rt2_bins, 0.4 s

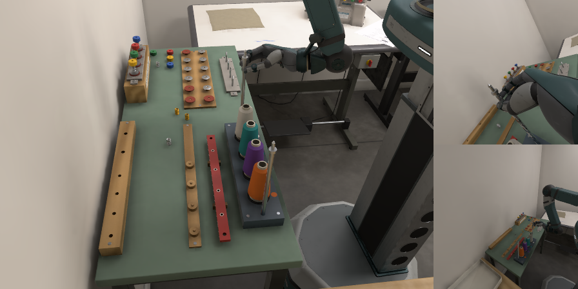R 474 -113 1058, 93 30 -23, 31 -95 1, 5, tips 14 36 124, 22 57 123, 4 55 121. Base. Camera 669 683 1513, -11 -74 -67, -99 14 0

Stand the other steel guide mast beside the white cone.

0 127 128 115 128 128 128 255 128 128 128 128 128 128 128 128 128 128 128 128
